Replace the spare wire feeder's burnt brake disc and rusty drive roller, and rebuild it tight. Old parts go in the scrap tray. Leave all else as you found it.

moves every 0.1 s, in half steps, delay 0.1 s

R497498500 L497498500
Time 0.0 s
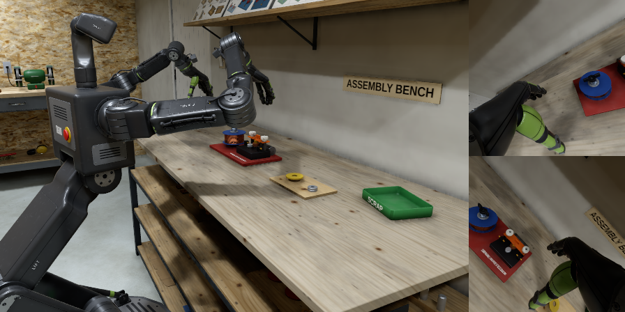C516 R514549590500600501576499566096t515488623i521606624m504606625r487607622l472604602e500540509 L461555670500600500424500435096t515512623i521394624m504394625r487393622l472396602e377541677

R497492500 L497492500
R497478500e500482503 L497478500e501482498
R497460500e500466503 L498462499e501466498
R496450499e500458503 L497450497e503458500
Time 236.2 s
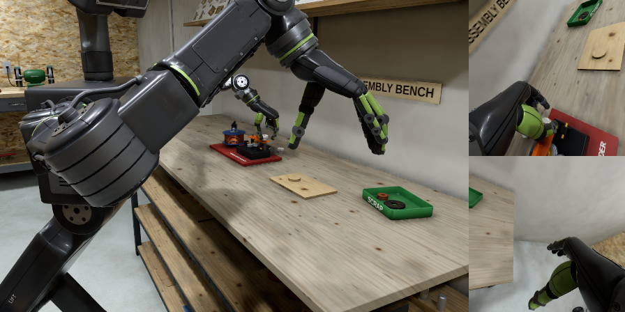C516 R537536391501600500599499487096t515488623i521606624m504606625r487607622l472604602e466527347 L530584610501600501403501524019t522478624i515433625m507456565r490458557l478459551e433531601

L509496550t490498500m499501505r500501504
L479498543m500500502r500500502l500500502
L445500521t492490499m500500502r500500502
L451498489t499498500m500500502r500500502l501501502
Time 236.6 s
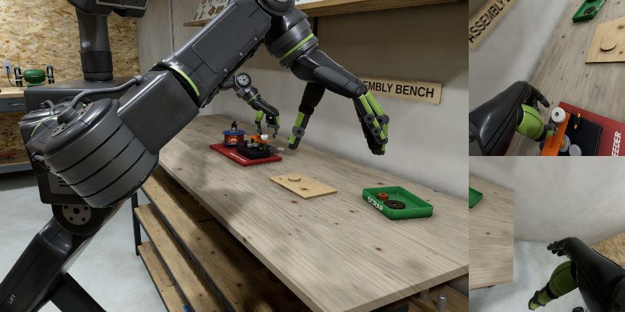C516 R537536392501600500599499487096t515488623i521606624m504606625r487607622l472604602e466527347 L527584618502600501403501523017t516475624i515430625m506456570r490459562l478460556e431530600

L479496463l501500502
L487498448t502502500r500500501e479496497
L486498443i502507499m500500501r500500501l500500501
L519496460i502510499
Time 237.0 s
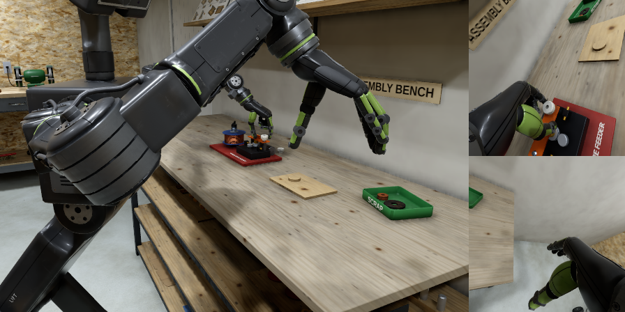C516 R537536392500600500599500487096t515488623i521606624m504606625r487607622l472604602e466527347 L523585611502600502403501523022t514476624i514423626m506457572r490459564l479460558e425528600

L555496482i501506499
L547500510i500501500m500500501r500500501l501500501
L516500533i499499500
L507496546
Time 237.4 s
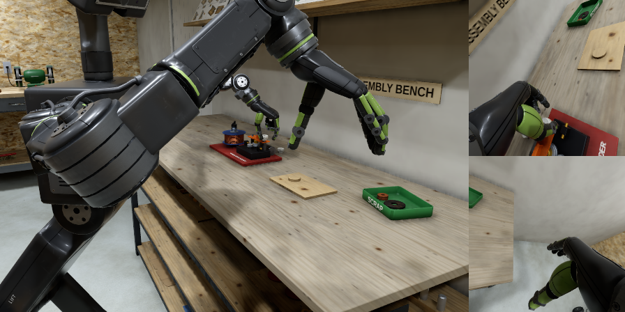C516 R537536391501600500599499487096t515488623i521606624m504606625r487607622l472604602e466527347 L530584609501600501403501524020t521479625i516431625m506457573r490460565l479461559e433531601

L509498550t491497499
L480498541t488491499
L443500519t493490498
L448498489500500500500t499498500
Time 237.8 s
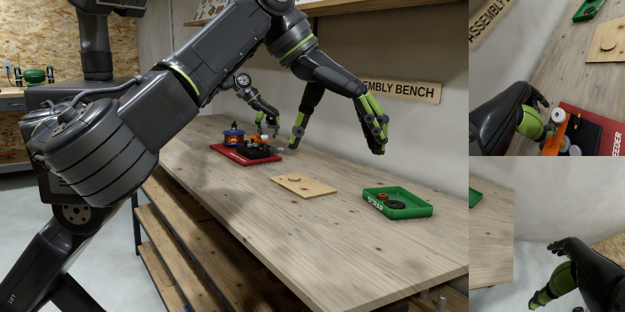C516 R537536392501600500599499487096t515488623i521606624m504606625r487607622l472604602e466527347 L528584618502600501403501524016t515474624i515430625m506457574r490459566l479461559e431530600

L478496465
L487498448t502503501i501501500
L485500444i502507500
L517498462i502510499
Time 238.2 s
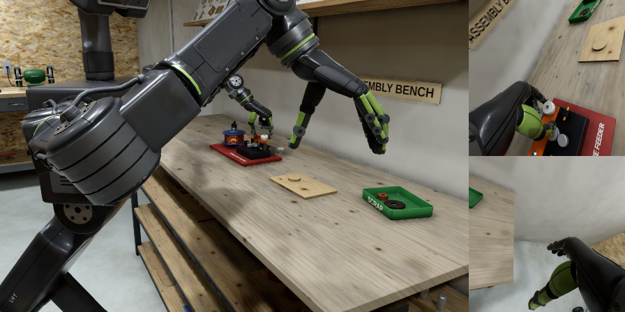C516 R537536392501600500599499487096t515488623i521606624m504606625r487607622l472604602e466527347 L523585611502600501403501523021t514476624i514423626m506457574r490459566l479461559e426527600

L557496481
L547498510i500501500
L516500533i500499500
L507496546
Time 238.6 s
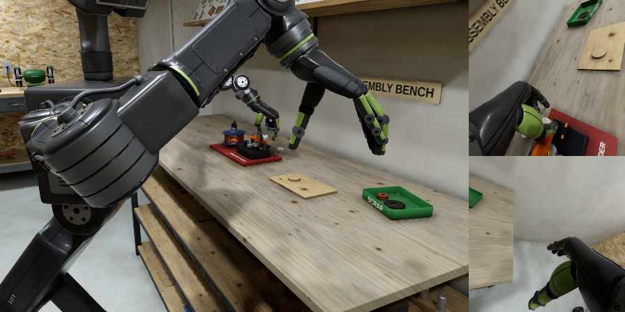C516 R537536391501600500599499487096t515488623i521606624m504606625r487607622l472604602e466527347 L530585609501600501403501523020t521479625i515431625m506457574r490459566l479461559e434530601

L509496550t491496499i500499500
L479498543t488491498
L443502519t493490498
L451498489t499498500
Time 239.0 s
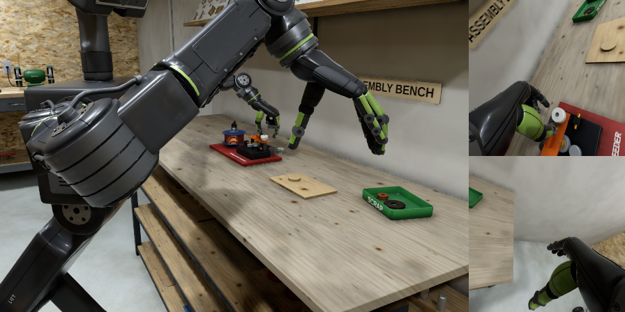C516 R537536392501600500599499487096t515488623i521606624m504606625r487607622l472604602e466527347 L527585618501600501403501523015t515473623i516430625m506457574r490459566l479461559e432530600

L478496465t499504501
L487496448t502503501i500502500
L485498444
L517496462t501501500i501510499
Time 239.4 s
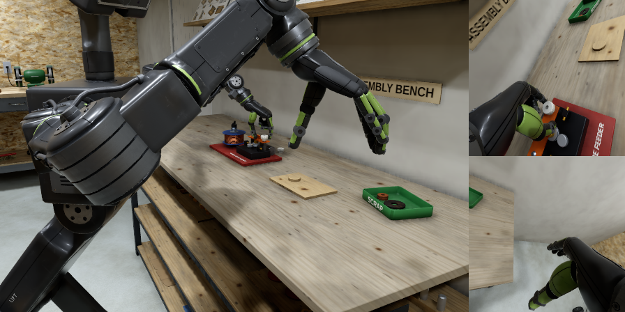C516 R537536392501600500599499487096t515488623i521606624m504606625r487607622l472604602e466527347 L523585613502600501403501523021t514475624i514422626m506457574r490459566l479461559e427527600

L557496481i501506499
L547500510i500501500m500500501
L513500530499500502500i500499500
L496496529t497499500
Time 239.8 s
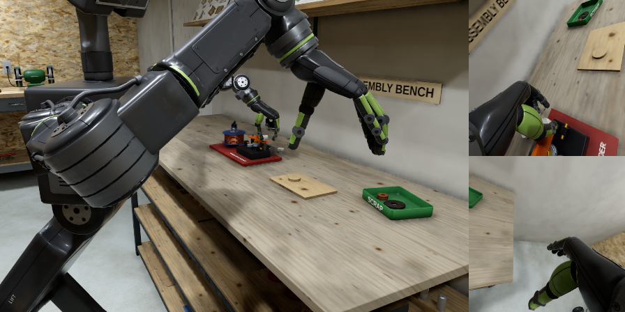C516 R537536391501600500599499487096t515488623i521606624m504606625r487607622l472604602e466527347 L530585609501600501403500523019t521478624i515431625m506457574r490459566l479461559e434530601

Lt491498500i500499500
Lt490495499
Lt490494499
Lt491492499
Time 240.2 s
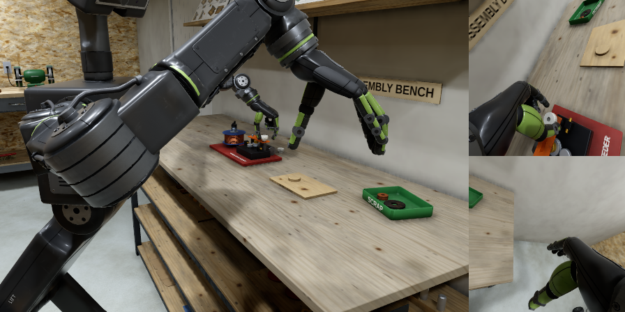C516 R536535391501600500599499487096t515488623i521606624m504606625r487607622l472604602e466527347 L529585612500600500403500523024t518482625i515430625m506457574r490459566l479461559e434530601

L509498511t492490498
L520496528t494489498
L502496534t497488498
L455498524t501492499
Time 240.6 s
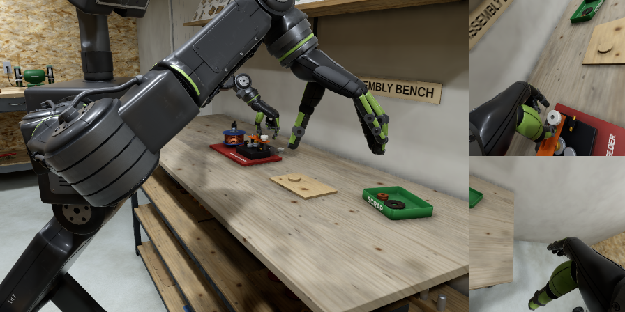C516 R536535392501600500599499487096t515488623i521606624m504606625r487607622l472604602e466527347 L531585616501600501403501523017t509475624i515430625m506457575r490459566l479461559e437531601

L436496503t505502501
L461496474t504508502
L482498460t503513503
L482500447t501505501i501505500
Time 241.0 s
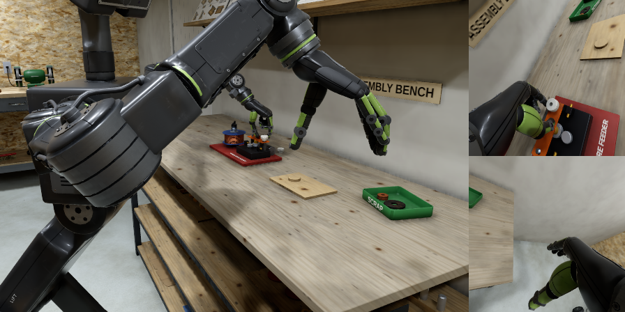C516 R537535392501600500599499487096t515488623i521606624m504606625r487607622l472604602e466527347 L523584616502600501403501523020t514474624i513423626m506457575r490459566l479461559e428527600

L498500453t500501500i502510499
L542498467i502511499
L556496493i500504500
L531500522i500499500
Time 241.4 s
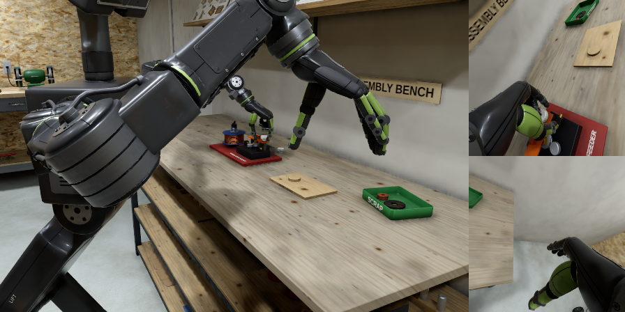C516 R536535391501600500599499487096t515488623i521606624m504606625r487607622l472604602e466527347 L528585608501600501403501524018t515477624i516432625m506457575r490459566l479461559e433528600

L510498540
L512498550
L496498547t489494499
L458500530t490489498
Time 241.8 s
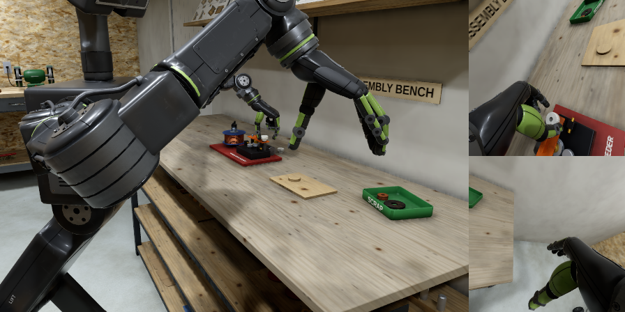C516 R536535391501600500599499487096t515488623i521606624m504606625r487607622l472604602e466527347 L530585616501600501403500523025t518483625i516430625m506457575r490459566l479461559e436531601

L442498505t497495499
L464496477t498503500
L484496457t500504501e480498499
L482498445499502502500t502502501i501504500e474494496
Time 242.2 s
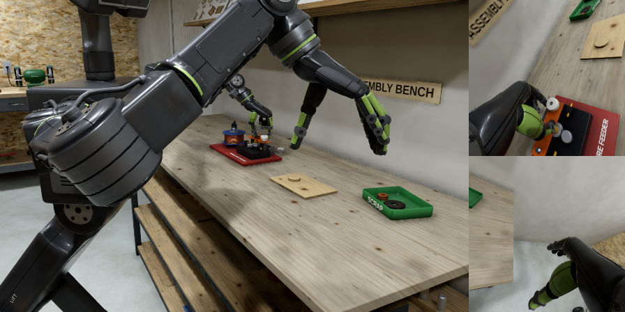C516 R537535392501600500599499487096t515488623i521606624m504606625r487607622l472604602e466527347 L523585616501600501403501523020t513475624i514424626m506457575r490459566l479461559e428527600

L500498452i502509500
L540496469i501510499
L556498493i500503500
L530500523i499499500
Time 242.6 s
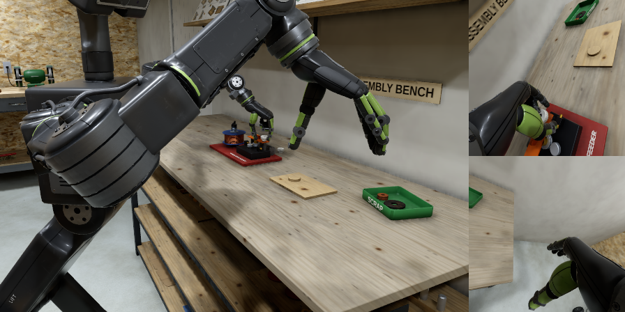C516 R536535391501600500599499487096t515488623i521606624m504606625r487607622l472604602e466527347 L528585608501600501403501524017t515476625i515431625m506457575r490459566l479461559e433529600

L509498542i500498500
L512498550t493498499
L496498547501500498500t489494499
L458500530t490489498
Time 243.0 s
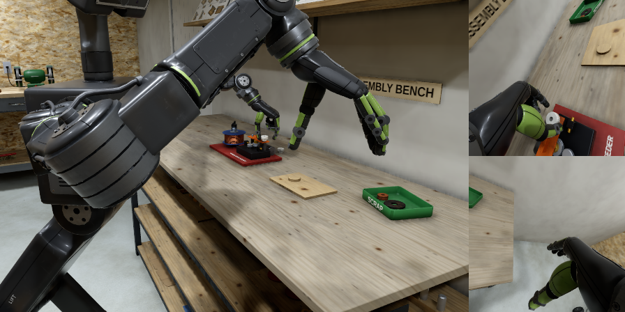C516 R536535391501600500599499487096t515488623i521606624m504606625r487607622l472604602e466527347 L530585616500600501403500523025t517483625i515430625m506457575r490459566l479461559e437531601

L442498505t498495499
L464496477t498504501
L483496456t500505501
L481498446i501504500
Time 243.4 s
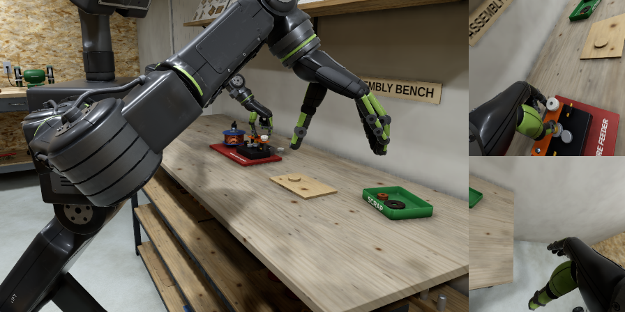C516 R537535392501600500599499487096t515488623i521606624m504606625r487607622l472604602e466527347 L523585616501600501403501523020t513475624i514424626m506457575r490459566l479461559e429527600

L500498452t502501500i502510499
L542496470t501500500i501511499
L556498493i500504499
L530500523i500499500
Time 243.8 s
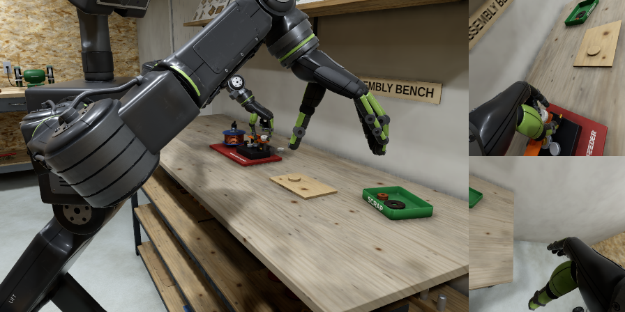C516 R536535391501600500599499487096t515488623i521606624m504606625r487607622l472604602e466527347 L528585608501600501403500524017t515477624i515432625m506457575r490459566l479461559e433528600

L510498540
L512498550
L496498547t489494499
L458500530t490489498
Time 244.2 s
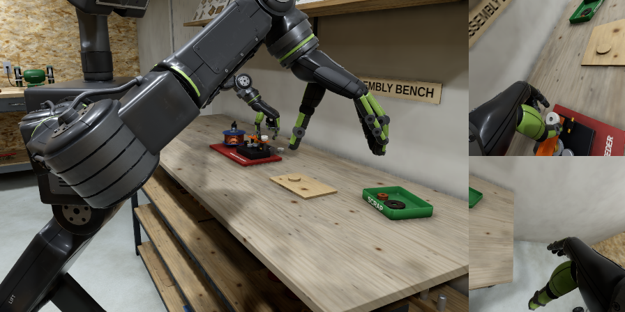C516 R536535391501600500599499487096t515488623i521606624m504606625r487607622l472604602e466527347 L530585616500600500403500523025t518483625i515430625m506457575r490459566l479461559e437531601

L442498505t497495499
L464496477502500501500t498503501
L484496457t500505501
L482498445t502503501
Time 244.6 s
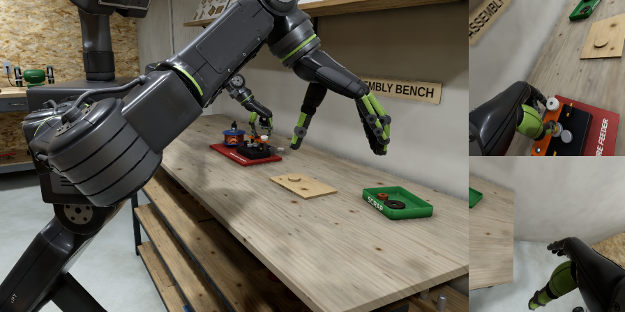C516 R537535392501600500599499487096t515488623i521606624m504606625r487607622l472604602e466527347 L523585616500600501403500523020t513475624i514424626m506457575r490459566l479461559e429527600

L498498451i502509499
L540496469i501510499
L549498495i500503500
L512500529i500499500
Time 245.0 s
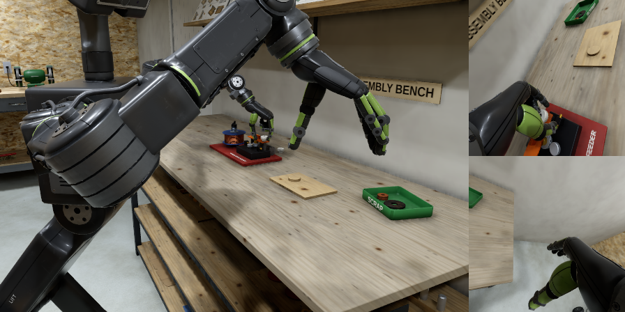C516 R536535391501600500599499487096t515488623i521606624m504606625r487607622l472604602e466527347 L528585608500600500403500524018t515477625i515431625m506457575r490459566l479461559e433528600

L484498537
L483496522
Lt498498499
hold
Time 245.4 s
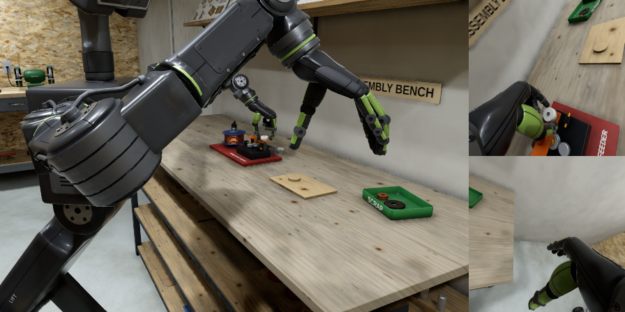C516 R537536392501600500599499487096t515488623i521606624m504606625r487607622l472604602e466527347 L526585613500600500403500524019t515477625i515430625m506457575r490459566l479461559e432528600

hold
Lt500501500
L496498499
L486496501500492500500
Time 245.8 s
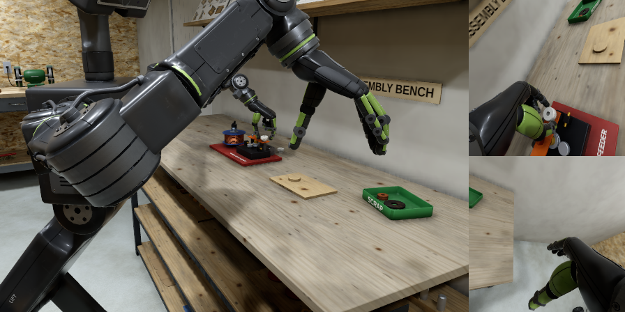C516 R537536391501600500599499487096t515488623i521606624m504606625r487607622l472604602e466527347 L527585613500600500403500524018t515476624i515430625m506457575r490459566l479461559e432528600

L474496499500484500500
L473496479500480500500
L483498461500480500500i500504500
L523498467500480500500i500507499
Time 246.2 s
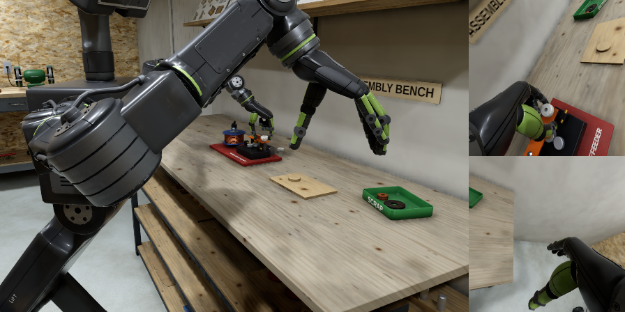C516 R537536392501600500599499487096t515488623i521606624m504606625r487607622l472604602e466527347 L523585611500600500401500512022t515477624i515424626m506457575r490459566l479461559e426523599

L560496492500480500500i500505500
L547498517500480500500i500501500
L510500538500480500500
L495496551501480498500t498498500
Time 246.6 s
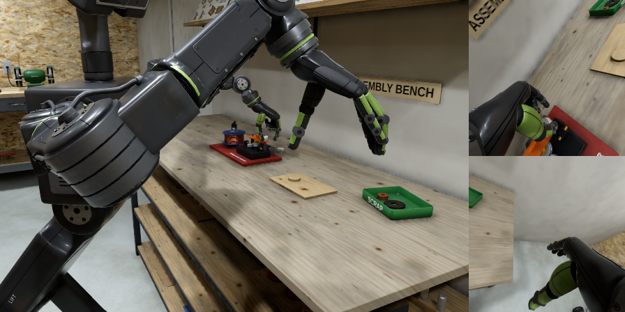C516 R537536391501600500599499487096t515488623i521606624m504606625r487607622l472604602e466527347 L531585610499600499400499497021t519480625i515430625m506457575r490459566l479461559e433524600

L490498555501482498500t492496500
L463498534503482497500t489491499
L438500499501480498500t492488498
L457498470500480500500t499497499
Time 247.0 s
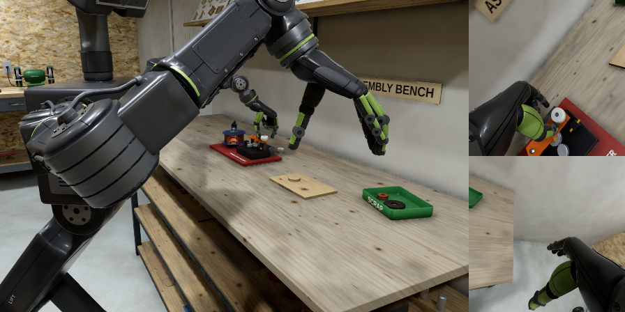C516 R537536392501600500599499487096t515488623i521606624m504606625r487607622l472604602e466527347 L525585618500600500402500483019t514477624i515430625m506457575r490459566l479461559e427519598

L497494455500482500500t502501500
L515496447500482500500
L519498442500482500500
L539496476500482500500i502510499
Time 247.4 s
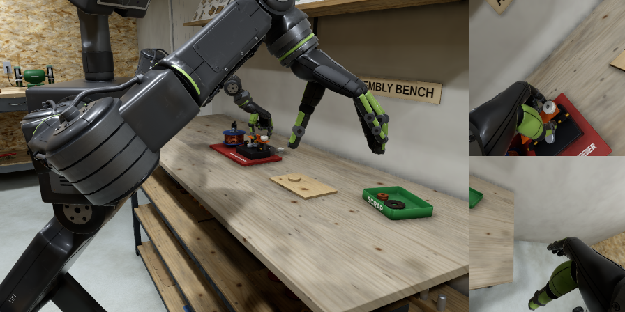C516 R537535392501600500599499487096t515488623i521606624m504606625r487607622l472604602e466527347 L523585611500600500405500470022t515476624i513422626m506457575r490459566l479461559e427515597

L559496517500480500500
L531500538500480500500i500501500
L489500540500480500500i500499500
L471496546501480498500
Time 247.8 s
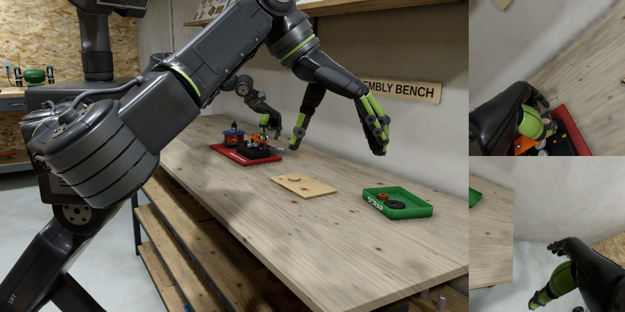C516 R537536391501600500599500487096t515488623i521606624m504606625r487607622l472604602e466527347 L532585612500600499411500455019t519478624i515430625m506457575r490459566l479461559e434519599

L466496548503480500500t492498500e484492497
L451498516503482500500e470478492
L444500475500482500500t490489499
L484500467500480500500t498496499
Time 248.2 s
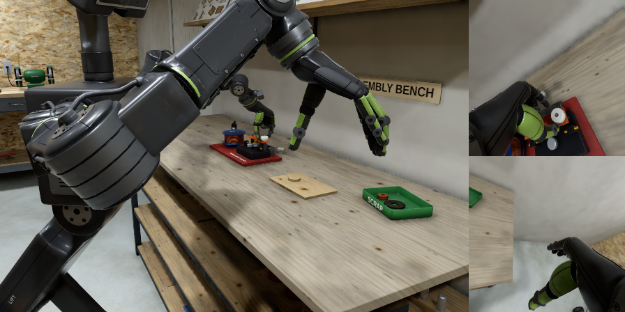C516 R537535392501600500599499488096t515488623i521606624m504606625r487607622l472604602e466527347 L523585617500600500418500442020t515478625i515430625m506457575r490459566l479461559e428514597

L530496478502482501500t501500500
L536498489500490500500
L515500495500496500500
L500496500
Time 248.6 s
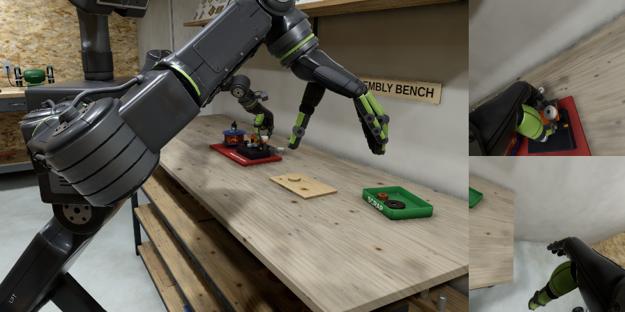C516 R537536392501600500599499487096t515488623i521606624m504606625r487607622l472604602e466527347 L527586613500600500425500434018t514476624i515429625m506457575r490459566l479461559e433517598

hold
hold
hold
L498498499500482500500t501495500i500504500
